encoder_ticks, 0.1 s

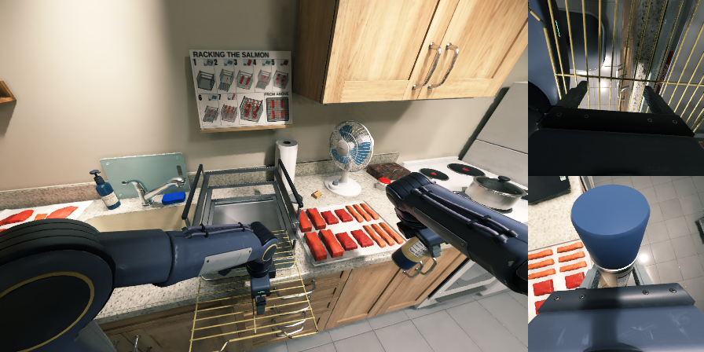R joints 16 -6 0 104 -56 75 92, 312 -501 391, -5 -57 -82, -100 9 0, 53. L joints -49 31 -4 108 -17 57 147, 328 -33 245, 3 2 -100, 100 1 3, 104. Torso joints 503. Base. Head -8 32. Camera 61 -14 808, 84 -12 -53, -14 -99 0
2230,1974,2049,3234,1413,2905,3089,53,1487,2399,2007,3281,1856,2692,3726,104,503,0,0,2048,1958,2413

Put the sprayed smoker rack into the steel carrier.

2229,1973,2049,3234,1412,2906,3089,44,1490,2402,2004,3273,1853,2695,3722,94,503,0,0,2048,1958,2413
